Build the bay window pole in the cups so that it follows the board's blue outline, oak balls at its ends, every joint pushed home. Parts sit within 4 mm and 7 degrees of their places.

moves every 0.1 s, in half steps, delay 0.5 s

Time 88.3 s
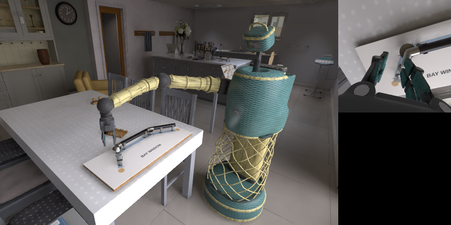C524 R412655489500600501595500530043e488583581

R454502595500528498500
R453500593500526500500
R452498595500526502500
R452500595500528500500
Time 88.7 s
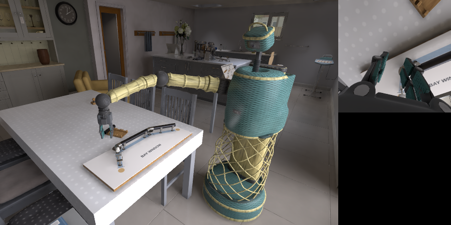C524 R402655510500600501600500510043e485583596

R454508595500530500500
R456518588500528500500
R467538568500520500500
R478554543502510500500
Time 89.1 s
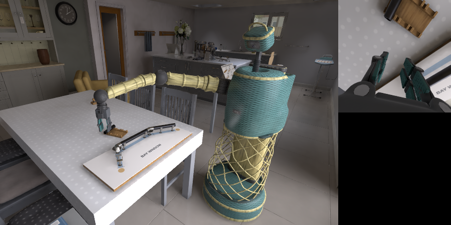C524 R391655531500600500599500489043e484583607

R491550518502504502500
R499532504
R502512500
R502502500
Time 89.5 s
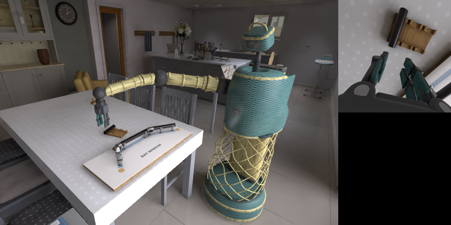C524 R382662551501600499595499469043e483587614

hold
hold
hold
hold
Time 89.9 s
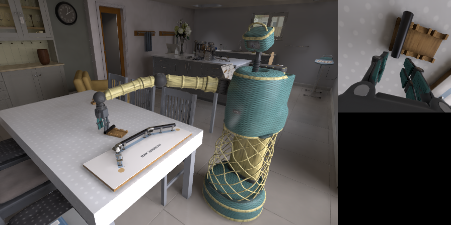C524 R381668553500600500595500468043e483591614

R502496498
hold
R502498498
hold
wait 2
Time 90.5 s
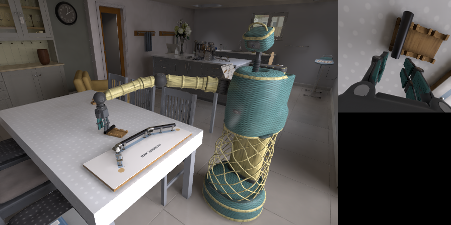C524 R381668553500600500595500468043e483591614

R500514502
R500530502
R500540502
R500538500
R502528500
R502518500
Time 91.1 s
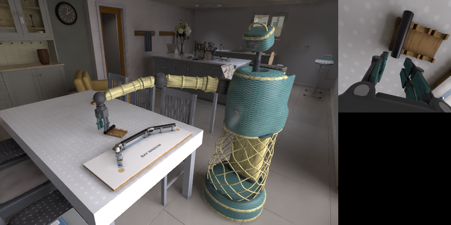C524 R381668552500600500595500468043e483592614

R500510500
R500502500
hold
R502500500500500500490
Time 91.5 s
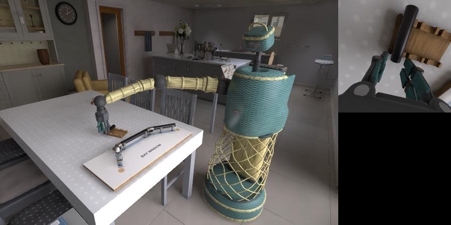C524 R381677553500600500595500468043e482596613

R502500500500500500490
R502500500500500500490
R502500500498500500467
hold
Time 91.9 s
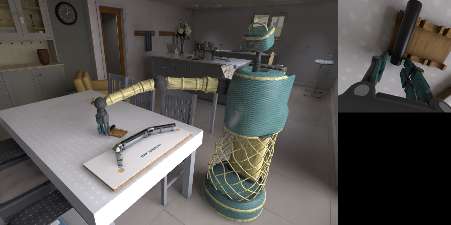C524 R381679553500600500595500468043e482596612

hold
hold
hold
hold
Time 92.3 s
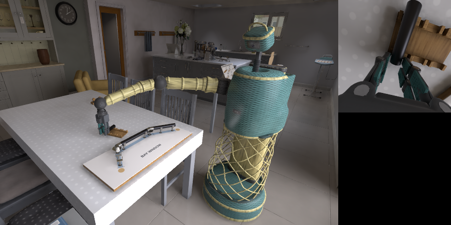C524 R381678553500600500595500468032e482596613

hold
R500474498
R502442498
R507412493
R516402478502498500500
R529418453502490500500
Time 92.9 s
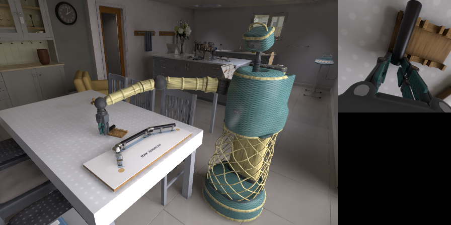C524 R381678553500600500595500468027e482596613

R545446430500484500500
R555472416500482498500
R557488409500480498500
R559498407500480500500
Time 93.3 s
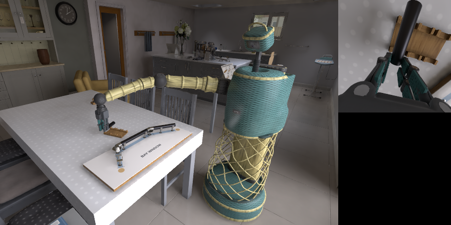C524 R381665552500600499595500468027e483588615

R559500409500482500500e501498465
R560498411500482500500e503498463
R559498409500480500500e504498456
R559496407500480500500
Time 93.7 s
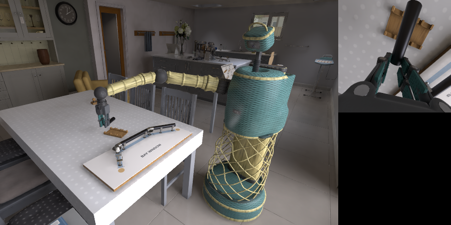C524 R391655536500600499598500479027e484582611

R559498409500482500500
R559498409500482498500
R559498409500480498500
R557498409500480500500
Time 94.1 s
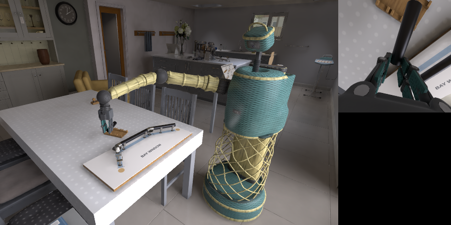C524 R403655516500600500600500494027e484581603

R557496409500482502500
R559496409498482500500
R559498409498480500500
R557500409500480500500
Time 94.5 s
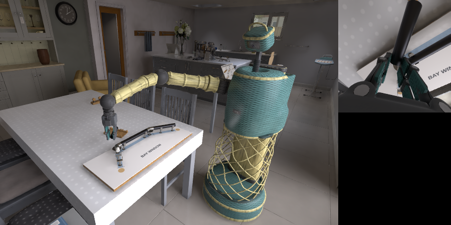C524 R416655495501600500600499508027e486580590

R558500411500482500500
R551510420500484500500
R540522437500486500500
R525528462
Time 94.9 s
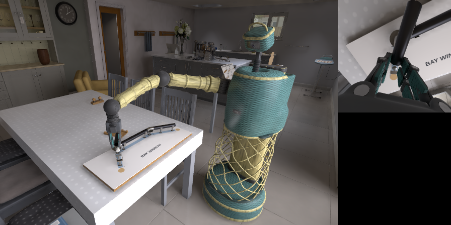C524 R428655475501600499597500523027e490581576

R509526486
R502516500
hold
hold
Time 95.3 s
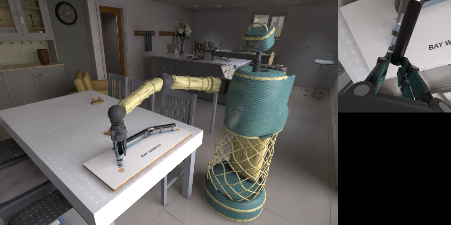C524 R440656457501600500593499536027e495583561

hold
R489504496501500504500
R478512494501500506500
R485522495
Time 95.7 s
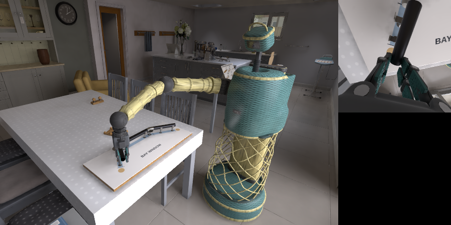C524 R442661453501600500593499537027e495585560

R493526497
R498522500
R500516502
R500508502
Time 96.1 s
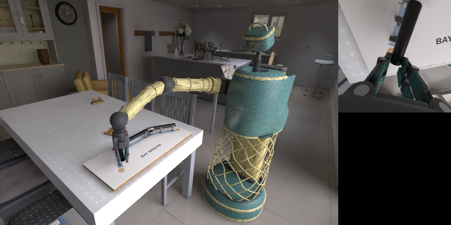C524 R440662453500600500593500538027e496587557

R499502504
R496502509
R495502513
R493502518
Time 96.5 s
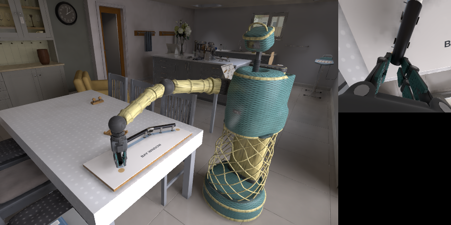C524 R438668452499600500593501538027e496589557

R494502520
R495502513
R497502507
R500502502500500500500
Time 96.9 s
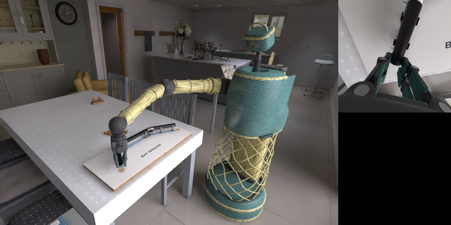C524 R438668454498600500593502537027e496589558

hold
R500502500500500500517
hold
R502502500
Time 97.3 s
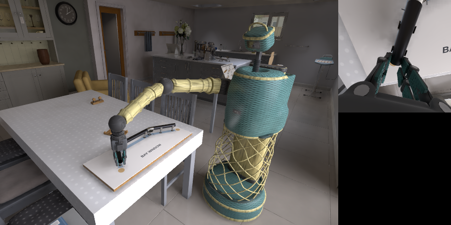C524 R436667457498600500593501538027e494589561

hold
hold
hold
hold
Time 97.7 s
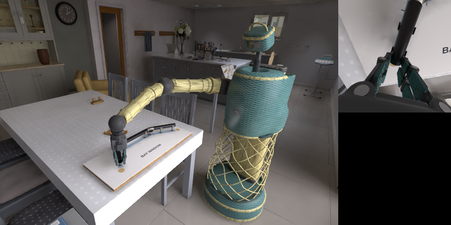C524 R436668457498600500593502537039e494589561

hold
hold
R500500500
hold
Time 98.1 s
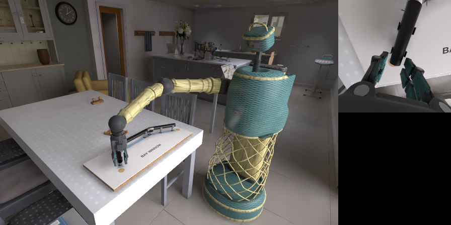C524 R436668457498600500593502538044e494589561

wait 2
R502472500
R500444502500498500508
R502432512498486498500
R504442522495472495500
R502462528494458491500
R502480528492446489500
R502490530492442489500
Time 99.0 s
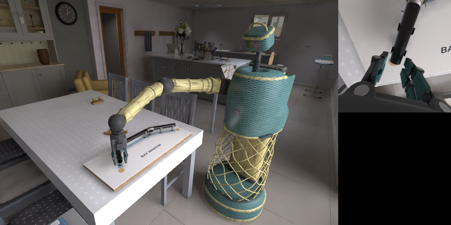C524 R436662457498600500592502538045e494586562

R505492536492442489500
R504492538492442489500
R502494540491440487500
R502494549493440487500
